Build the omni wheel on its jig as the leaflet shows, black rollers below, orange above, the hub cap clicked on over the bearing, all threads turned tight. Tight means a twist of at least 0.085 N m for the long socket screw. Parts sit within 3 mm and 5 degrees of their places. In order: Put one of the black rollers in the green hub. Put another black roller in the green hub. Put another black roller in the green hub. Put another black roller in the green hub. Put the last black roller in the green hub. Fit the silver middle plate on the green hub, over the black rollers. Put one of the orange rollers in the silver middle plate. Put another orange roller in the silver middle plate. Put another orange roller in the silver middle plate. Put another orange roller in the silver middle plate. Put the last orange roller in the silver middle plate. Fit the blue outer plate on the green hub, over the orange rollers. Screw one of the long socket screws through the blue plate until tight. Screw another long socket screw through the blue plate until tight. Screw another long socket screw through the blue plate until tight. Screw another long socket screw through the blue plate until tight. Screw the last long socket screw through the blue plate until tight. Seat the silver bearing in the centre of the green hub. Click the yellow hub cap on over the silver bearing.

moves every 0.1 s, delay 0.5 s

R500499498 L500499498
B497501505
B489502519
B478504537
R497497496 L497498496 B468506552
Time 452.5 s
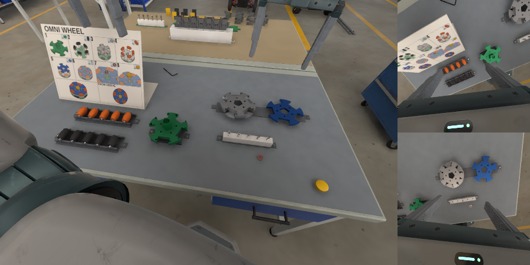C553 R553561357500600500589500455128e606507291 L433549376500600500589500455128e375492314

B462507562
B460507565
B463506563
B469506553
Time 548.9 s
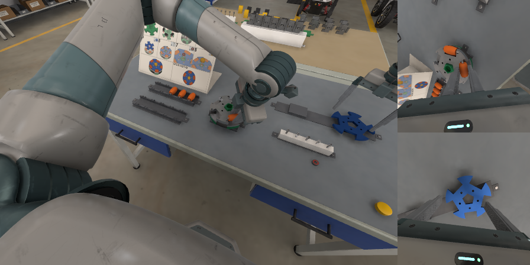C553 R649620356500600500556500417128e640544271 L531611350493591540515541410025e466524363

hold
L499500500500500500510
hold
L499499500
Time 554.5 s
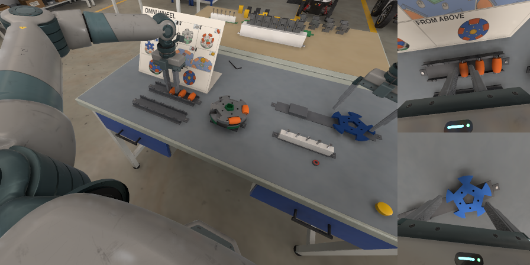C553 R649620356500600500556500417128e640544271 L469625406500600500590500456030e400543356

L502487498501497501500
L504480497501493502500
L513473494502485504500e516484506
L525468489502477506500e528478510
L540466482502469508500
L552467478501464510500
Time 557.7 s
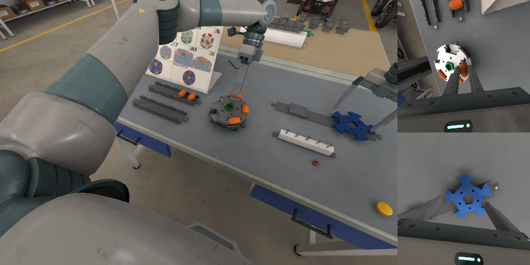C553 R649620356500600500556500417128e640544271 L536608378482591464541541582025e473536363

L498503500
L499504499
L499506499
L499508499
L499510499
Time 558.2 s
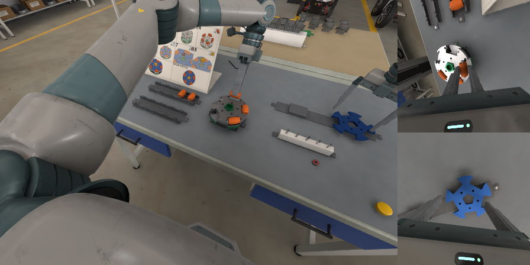C553 R649620356500600500556500417128e640544271 L536608379482591464541541582025e473536363

L499510499
L499509499
L499506499
hold
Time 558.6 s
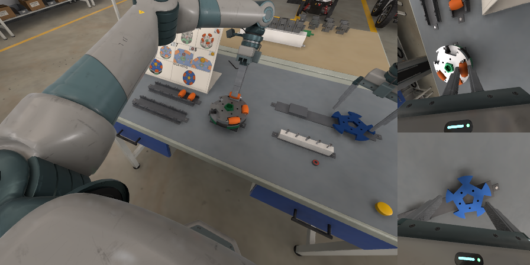C553 R649620356500600500556500417128e640544271 L535610379482591463540541582025e473537364

hold
hold
L499500499500500500510
hold
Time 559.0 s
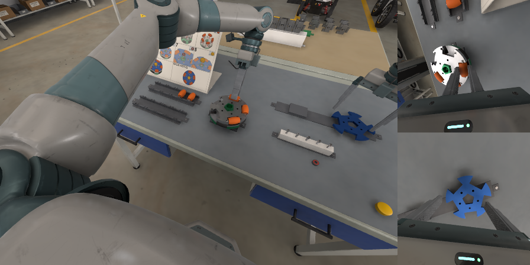C553 R649620356500600500556500417128e640544271 L535614379482591463540541582025e473539364

hold
hold
L499497500
L499495501
L500491503501501499500
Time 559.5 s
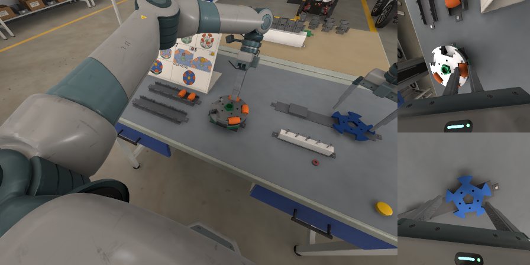C553 R649620356500600500556500417128e640544271 L536614379482591463540541582030e473539364

L500486504501503499500
L495482508502509499500e506490497
L486480512504518498500e499484498
L471483517506529496500
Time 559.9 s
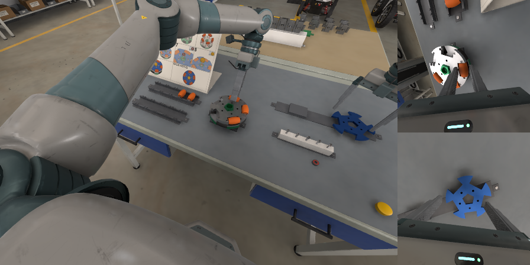C553 R649620356500600500556500417128e640544271 L535615379482591463540541582035e473539364

L453488521508538493500
L439495523508543491500
L431500524507546490500e424492506
L428505523506547489500e417497502
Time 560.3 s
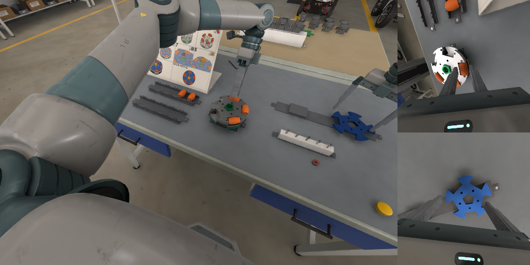C553 R649620356500600500556500417128e640544271 L535611380481592465544540581035e473537363

L428510521504547489500e414504497
L430514520502547488500e414511492
L434517518500546488500
L442518516499544489500
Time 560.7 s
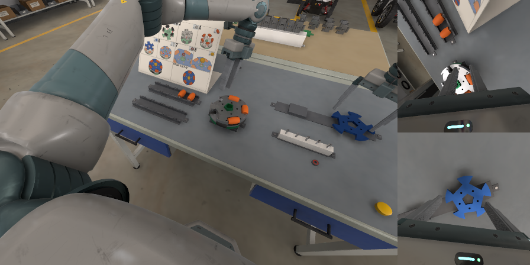C553 R648620356500600500556500417128e639544271 L522607387477596481574530560035e460531365

L453519512498540490500
L468517508498532492500
L481514504499521495500
L491508502500511498500
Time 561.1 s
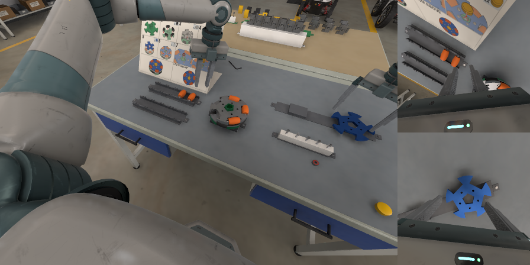C553 R649620356500600500556500417128e640544271 L499610395485599498598515512035e430531364

L497503500500505499500
L499500499
hold
hold
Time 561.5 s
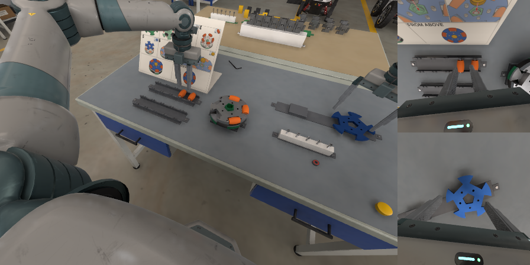C553 R649619356500600500556500417128e640544271 L482616400498600501593502464035e409538359

hold
hold
hold
L501498499
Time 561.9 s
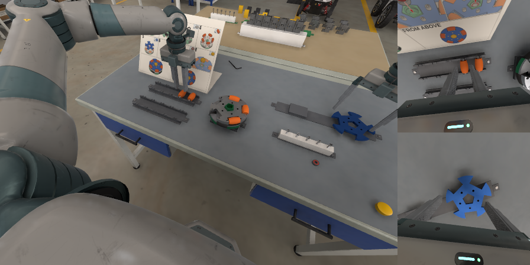C553 R649620356500600500556500417128e640544271 L479619401500600500589500455035e405540358

L502498499
hold
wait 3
L500502498
L500504498
